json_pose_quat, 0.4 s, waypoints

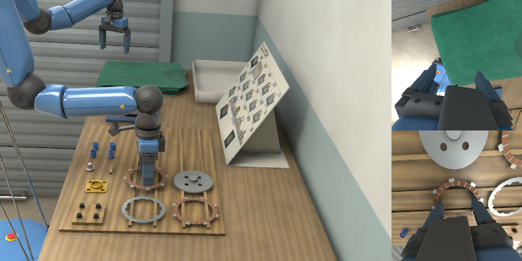R 429 -419 36, 0 0 -100, -22 -97 0, 67. L 553 352 137, 0 0 -100, 72 -70 0, 94. Base. Camera 43 -1519 777, 38 80 -46, 91 -40 7
{"right": {"position": [0.429, -0.419, 0.036], "rotation": [0.000, -0.994, 0.113, 0.001], "gripper": 0.067}, "left": {"position": [0.553, 0.352, 0.137], "rotation": [0.002, -0.921, -0.390, 0.001], "gripper": 0.094}, "base": [0.000, 0.000, 0.000]}

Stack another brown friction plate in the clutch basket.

{"right": {"position": [0.444, -0.354, 0.063], "rotation": [0.000, -0.992, 0.123, 0.001], "gripper": 0.071}}
